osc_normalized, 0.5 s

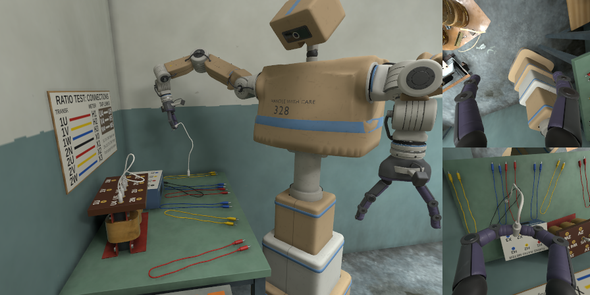R 171 -636 337, -4 30 -95, 74 65 18, 6, tips 0 -11 129, 0 11 129. L 251 330 236, -1 0 -100, 47 -88 0, 126, tips 0 75 146, 0 -74 147. Base. Camera 880 400 531, -69 -69 -23, -70 71 -3

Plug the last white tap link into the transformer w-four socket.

[0.368, 0.314, -0.157, 0.390, -0.271, -0.576, 1.00, 0.000, 0.000, 0.000, 0.000, 0.000, 0.000, 0.000, 0.000, 0.000, 0.000, 0.000, 0.000, -1.00, 0.000, 0.000, 0.000, 0.000, 0.000, 0.000, 0.000, 0.000, 0.000]
